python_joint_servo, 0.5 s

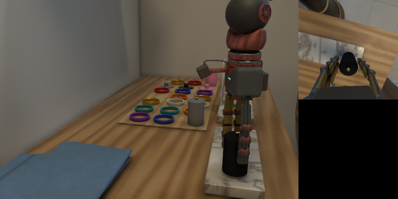R joints -45 24 36 89 0 30 -146, 431 394 90, 0 0 -100, -19 98 0, 66. Torso joints 314. Base. Camera 505 1030 372, 17 -95 -27, -98 -18 -1
arm.servo_j([-0.777, 0.425, 0.624, 1.554, -0.003, 0.530, -2.550])
arm.gripper.move(0.066)
torso.move(0.314)
base.move(0.000, 0.000, 0.000)

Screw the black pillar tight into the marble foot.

arm.servo_j([-0.776, 0.423, 0.625, 1.555, -0.005, 0.527, -2.547])
arm.gripper.move(0.046)
